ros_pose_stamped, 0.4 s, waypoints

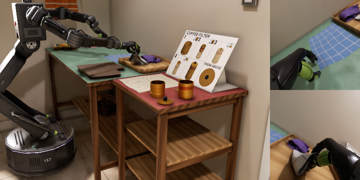R 665 -339 867, 61 -2 -80, 79 -4 61, 0, tips 15 43 123, 23 56 125, 6 56 124, -10 44 56, -22 42 51. L 573 78 871, -13 -14 -98, -99 -1 13, 38, tips 15 -20 124, 24 -73 125, 6 -73 125, -10 -40 66, -21 -39 59. Base. Camera -226 -2069 1243, 43 85 -31, 89 -45 -1
right_pose: {position: {x: 0.6645, y: -0.3395, z: 0.8667}, orientation: {x: 0.687, y: 0.653, z: 0.224, w: 0.228}}
right_gripper: {position: 0.0000}
right_thumb: {thumb_x: 0.0151, thumb_y: 0.0425, thumb_z: 0.1225}
right_index: {index_x: 0.0226, index_y: 0.0564, index_z: 0.1249}
right_middle: {middle_x: 0.0061, middle_y: 0.0559, middle_z: 0.1240}
right_ring: {ring_x: -0.0097, ring_y: 0.0435, ring_z: 0.0555}
right_little: {little_x: -0.0219, little_y: 0.0415, little_z: 0.0506}
left_pose: {position: {x: 0.5727, y: 0.0779, z: 0.8706}, orientation: {x: 0.711, y: -0.697, z: 0.002, w: 0.094}}
left_gripper: {position: 0.0380}
left_thumb: {thumb_x: 0.0148, thumb_y: -0.0204, thumb_z: 0.1244}
left_index: {index_x: 0.0236, index_y: -0.0733, index_z: 0.1254}
left_middle: {middle_x: 0.0060, middle_y: -0.0735, middle_z: 0.1249}
left_ring: {ring_x: -0.0098, ring_y: -0.0401, ring_z: 0.0662}
left_little: {little_x: -0.0211, little_y: -0.0385, little_z: 0.0594}
base: {forward: 0.0000, left: 0.0000, turn_left: 0.000}

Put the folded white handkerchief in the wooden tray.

right_pose: {position: {x: 0.6406, y: -0.3562, z: 0.8315}, orientation: {x: 0.705, y: 0.669, z: 0.167, w: 0.167}}
right_thumb: {thumb_x: 0.0177, thumb_y: 0.0608, thumb_z: 0.1138}
right_index: {index_x: 0.0210, index_y: 0.0454, index_z: 0.1207}
right_middle: {middle_x: 0.0054, middle_y: 0.0468, middle_z: 0.1194}
right_ring: {ring_x: -0.0098, ring_y: 0.0437, ring_z: 0.0554}
right_little: {little_x: -0.0212, little_y: 0.0406, little_z: 0.0512}
left_pose: {position: {x: 0.5729, y: 0.0778, z: 0.8706}, orientation: {x: 0.711, y: -0.697, z: 0.002, w: 0.094}}
left_gripper: {position: 0.0382}
left_thumb: {thumb_x: 0.0149, thumb_y: -0.0208, thumb_z: 0.1244}
left_middle: {middle_x: 0.0060, middle_y: -0.0730, middle_z: 0.1249}
left_ring: {ring_x: -0.0098, ring_y: -0.0401, ring_z: 0.0663}
left_little: {little_x: -0.0211, little_y: -0.0390, little_z: 0.0591}
